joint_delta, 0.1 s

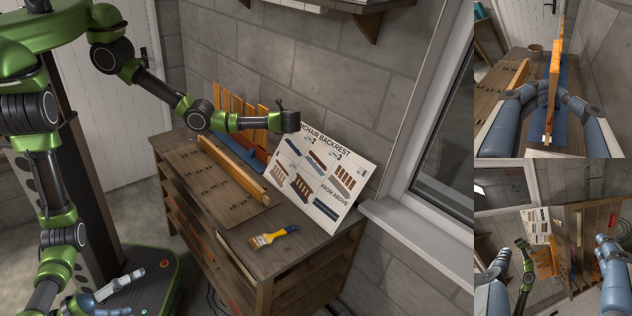R joints 69 8 96 115 -106 115, 403 -459 218, 65 67 -35, -29 -21 -93, 126, tips 0 -75 146, 12 74 147, -12 74 147. L joints -2 50 49 110 98 12, 640 389 245, -65 60 -46, 68 73 -1, 3, tips 0 9 145, 12 -11 146, -12 -11 147. Torso joints 610. Base. Camera 712 -810 901, -14 80 -59, 99 17 0

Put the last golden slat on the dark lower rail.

Rt500500500i500500500m500500500 L500501480497491517497t500477488i500519491m500519491 B500500500
